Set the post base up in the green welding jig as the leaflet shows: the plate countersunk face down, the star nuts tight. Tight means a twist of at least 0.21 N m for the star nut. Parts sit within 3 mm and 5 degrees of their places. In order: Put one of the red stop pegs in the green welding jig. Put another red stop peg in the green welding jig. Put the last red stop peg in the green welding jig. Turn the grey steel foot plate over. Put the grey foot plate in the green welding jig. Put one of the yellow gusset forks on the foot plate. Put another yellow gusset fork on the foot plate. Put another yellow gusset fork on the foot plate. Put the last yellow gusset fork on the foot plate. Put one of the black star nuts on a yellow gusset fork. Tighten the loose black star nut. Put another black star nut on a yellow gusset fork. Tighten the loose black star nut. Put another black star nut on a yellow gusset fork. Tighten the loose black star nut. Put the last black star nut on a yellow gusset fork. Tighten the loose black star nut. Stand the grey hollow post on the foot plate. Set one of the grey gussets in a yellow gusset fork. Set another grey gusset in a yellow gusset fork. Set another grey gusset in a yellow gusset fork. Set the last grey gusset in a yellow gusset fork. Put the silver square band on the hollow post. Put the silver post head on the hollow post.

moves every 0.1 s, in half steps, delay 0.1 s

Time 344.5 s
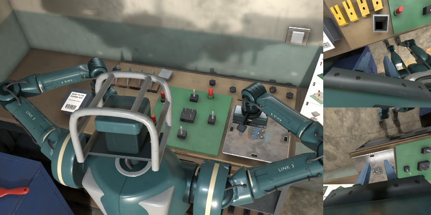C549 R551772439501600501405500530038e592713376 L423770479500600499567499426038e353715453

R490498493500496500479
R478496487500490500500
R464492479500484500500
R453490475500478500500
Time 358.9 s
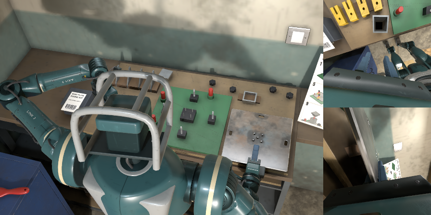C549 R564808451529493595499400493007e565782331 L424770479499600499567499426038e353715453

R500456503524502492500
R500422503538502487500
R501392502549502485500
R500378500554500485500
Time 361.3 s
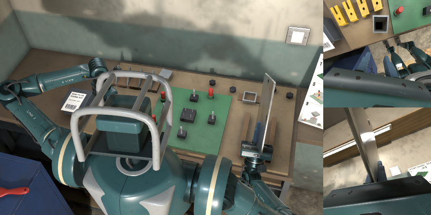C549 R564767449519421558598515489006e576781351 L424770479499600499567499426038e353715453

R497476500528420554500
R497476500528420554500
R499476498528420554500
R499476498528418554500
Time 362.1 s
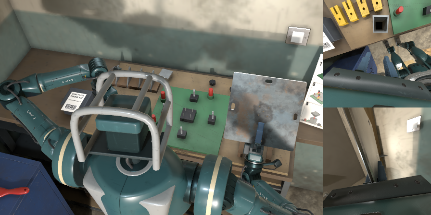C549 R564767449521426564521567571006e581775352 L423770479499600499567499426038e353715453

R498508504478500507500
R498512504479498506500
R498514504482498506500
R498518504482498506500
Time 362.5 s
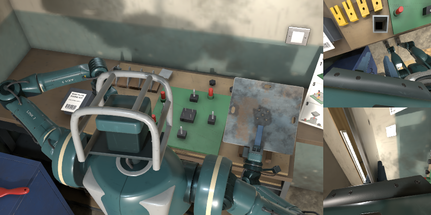C549 R565775450527450582515586548006e584768347 L424770479499600499567499426038e353715453

R497526502482500506500
R497534502481500504500
R497536500482500506500
R497532500482500506500
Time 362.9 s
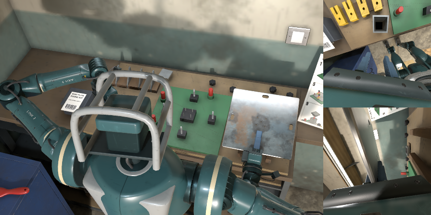C549 R565784451529472591508596527006e586763345 L424770479499600499567499426038e353715453

R498516501492500503500
R498492501506498498500
R500476503
hold
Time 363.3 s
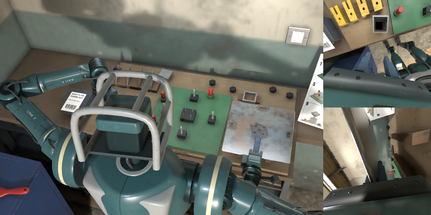C549 R565795451530495595500600505008e587760345 L424770479499600499567499426038e353715453

hold
R500492503
R500510503
R498530501
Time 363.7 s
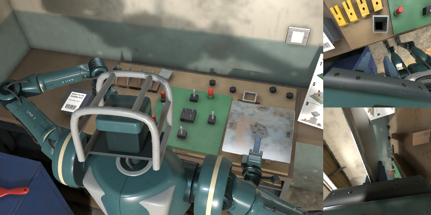C549 R565795451530494595501600506008e586761345 L424770479499600499567499426038e353715453

R498538501514500495500
R498534501
R497520502
R497506502514502495500
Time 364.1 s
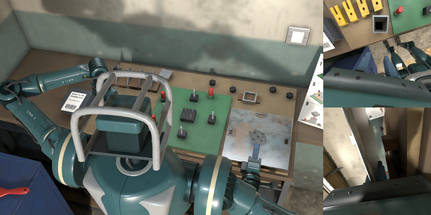C549 R565806451529494596501600506007e582769345 L424770479499600499567499426038e353715453

R498498501510502497500e504502505
R501494502508500497500
R501494502506500498500
R501494502
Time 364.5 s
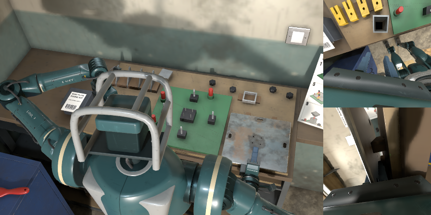C549 R564812451529497596500600503008e582771346 L423770479499600499567499426038e353715453

hold
hold
hold
R500492500
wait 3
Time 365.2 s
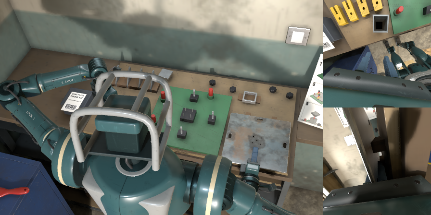C549 R564812451529499596499600501006e582770346 L423770479500600499567499426038e353715453

R500500500500500500514 L519504498499490498526
R498500497500500500512 L542512496498478497500
R496502481 L568520494498464497500
R487508457500500500500 L588528494495452496500
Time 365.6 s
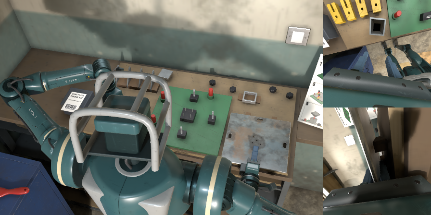C549 R564811451529500596500600501018e583769346 L429772478501600498575498434055e356714455

R480508427 L602530493494444495500e581482554
R474504409497500502500 L606530490494442492500e583482547
R477498410489500506500 L607530492494440492500
R488492424479498509500 L605530493495440494500
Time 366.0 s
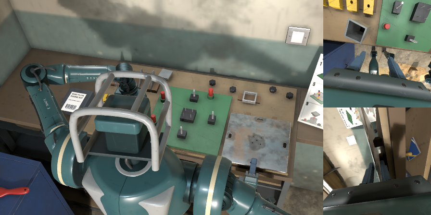C549 R560812435529502596498600498018e584764341 L451779476506600495595493470064e373710466

R503488458468494514500 L606532495494442495500
R516484488459494519500 L606530495492442493500
R521482501454492522500 L608530493492442493500
R522480503454492522500 L606532495494442495500
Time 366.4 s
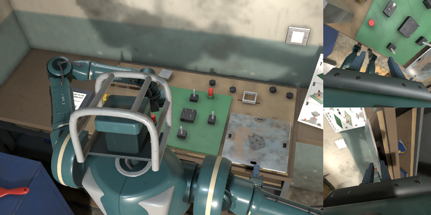C549 R561809427524529593488596473018e590745342 L474786475511599494598490514064e393711474

R521480501453492521500 L605532493491444494500e597512509
R521478501453492521500 L605530493489444496500
R520476500454494522500 L606530495488442497500
R522476499454494522500 L606530495486442495500
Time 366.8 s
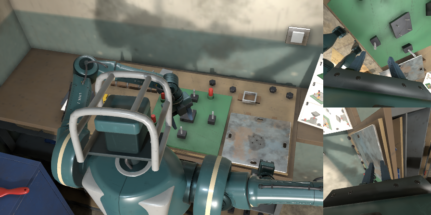C549 R566805428511562578476578442018e592715350 L497793473516598492584490554064e414714476

R528478504456492521500 L606530495486442495500
R534482512456492521500 L606530495486442495500
R553496530457494520500 L605530496486444495500
R570508550460494520500 L596528498489446496500
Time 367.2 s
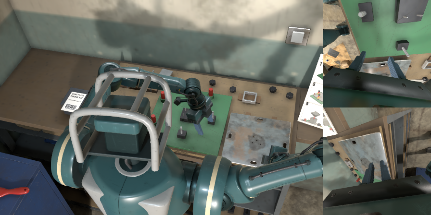C549 R571801429498582557470554421018e583690361 L517799472522597491557495582064e434721474

R580514560462494519500 L577522499492458496500
R582514558462494519500 L554514499495472496500
R576512558463494518500e506550591 L527506499496484498500
R571510554468494517500e516570571 L508502501
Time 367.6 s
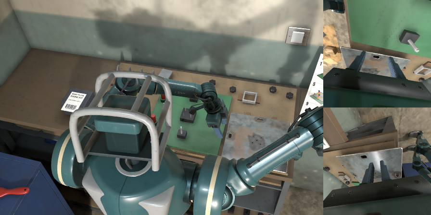C549 R590804442482595526469520407018e580689384 L534804471527596491528501596064e448728468

R561510541474494512500e519572551
R547508529480496507500e513562538
R526502515490500503500
hold
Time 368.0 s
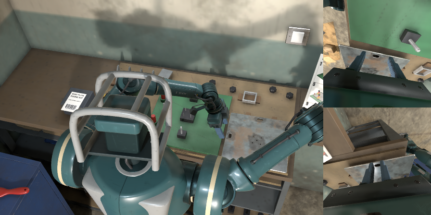C549 R601806449473596509471501404018e583704397 L535804471527596491527501596064e449728467

R503498500500500500500
R502500499
hold
hold
Re511508484
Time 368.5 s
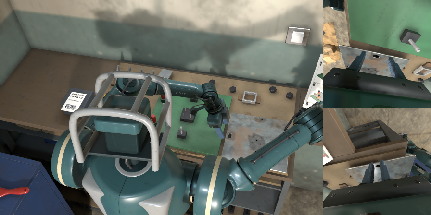C549 R602806450473596507471499404018e583705398 L535804471527596491527501596064e449728467

Re520516470
Re523524465
Re522526466
Re522532466
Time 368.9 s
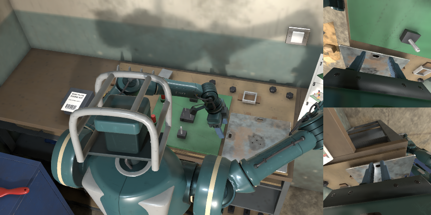C549 R602806450473596507471499404018e587708393 L534804471527596491527501596064e449728467

R498500501e519532468
Re516532475
Re515532476
Re512530476
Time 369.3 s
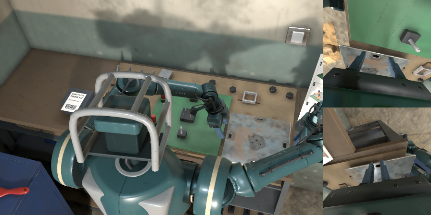C549 R602806450473596507471499404018e591715386 L535804471527596491527501596064e449728467

hold
hold
hold
R497514500500500500540 L498514501501500502500
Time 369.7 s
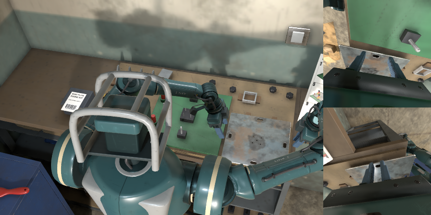C549 R602806450473596507471499404018e592719383 L535804471527596491527501596064e449728467

R496528501501498502540e494496519 L497530502
R494536502501498502540e490490533 L498540501501500502500
R494534505500500500533e487488535 L500538500
R494528502e489492531 L503532498
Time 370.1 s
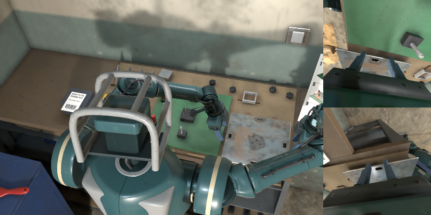C549 R601811450472596508472500404040e591718387 L534809471526596492527501596064e450731467

R497520500e489490528 L504524499
R500512500e492492519 L502514499
hold
hold
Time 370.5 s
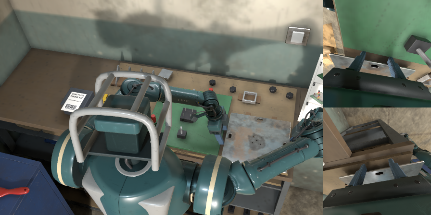C549 R600815450472596507471499404064e589716393 L535814471526596492527501596064e451735466

hold
R499500498
R494500502 L506500498
R490500503 L512500496
R486500505 L514500495
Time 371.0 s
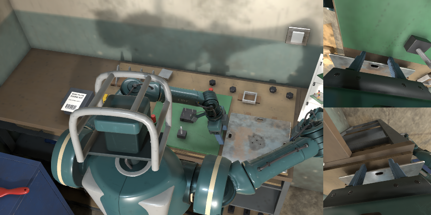C549 R600815450473596507471499404064e589716393 L535814471526596492527501596064e451735466

R484500505 L518500494
R478500507 L524500492500500497500
R472500509 L528500491
R467500510 L532500489
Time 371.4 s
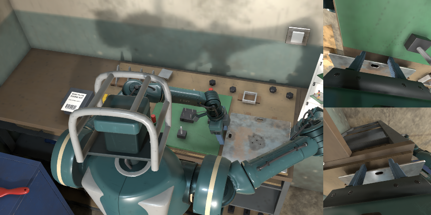C549 R600815450474596507471499404064e588715394 L535815471524597493527501596065e453735464

R466500511 L533500487
R464500512 L535500486
hold
hold
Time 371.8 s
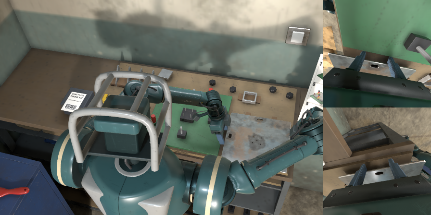C549 R600815450477597507471500404064e588714394 L535815471521597493527501596065e454735464

R464486512 L535486486
R464470512 L535468486
R464444512 L535444486
R461422512 L532418483
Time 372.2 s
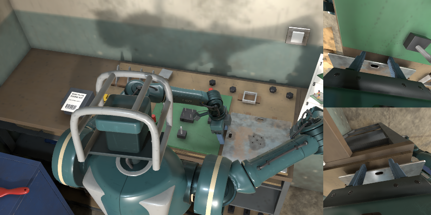C549 R600815450477597506470499405064e588713393 L536814472520598493528501596065e454735464

R457408513 L526404485
R450410517 L520404490
R431422532 L500418503
R410440540 L480436513
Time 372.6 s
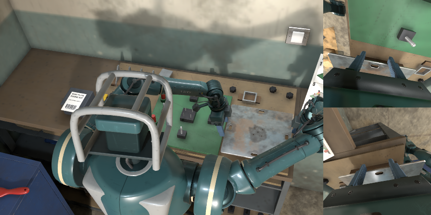C549 R599800451478597506470499405064e587704389 L535800472520598493528501596065e452726465

R396460548 L464456522
R391476552 L461470525
R391484552 L458480524
R390484551e486500531 L460480523
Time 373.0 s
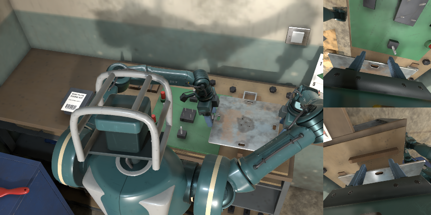C549 R586794459478597506470499405064e582699394 L522794480520598493528501596065e439720471

R390482551e488506527 L461478525
R392482549e489508528 L461476525499500486500
R391480552e489512531 L459476526
R391480552e489516531 L459478526
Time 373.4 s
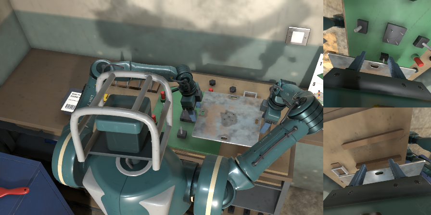C549 R573794466477597506470499404064e579699401 L508794487520598493528501596065e425719476

R392480549504500512500e484514535 L459478526
R392478549e482514536 L462476526
R393478551e483520538 L461476527
R393478551e489534536 L459476526
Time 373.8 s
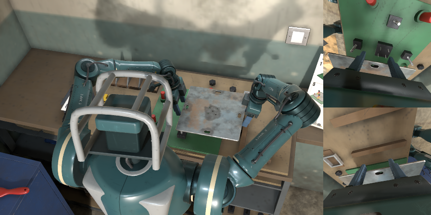C549 R557794475477597506470499405064e575701409 L493794496520598492528502596065e411719477

R403478544e498540527 L459476526
R431478528e502530513 L465478524500502487500
L488478511
R478480504 L507480500
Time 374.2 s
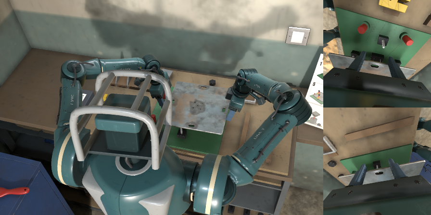C549 R542794484476597506470499405065e574708415 L477794504522597492529502596064e400720477

hold
hold
L500502500499498498500
L500502503
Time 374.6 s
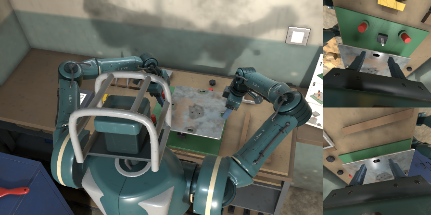C549 R539791484473596508470500405064e574708414 L478791504525596493529500596064e399719477

R503498500
R509494498502502499500
R519490498502502496500
R529486498501504494500
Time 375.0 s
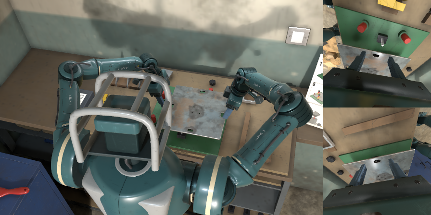C549 R540791484473596508470500405064e574708414 L478791504526596492528500596064e399720477

R540480497501506494500
R550474493502506493500
R558468491503508490500e507472472
R563464487503510490500e506466468
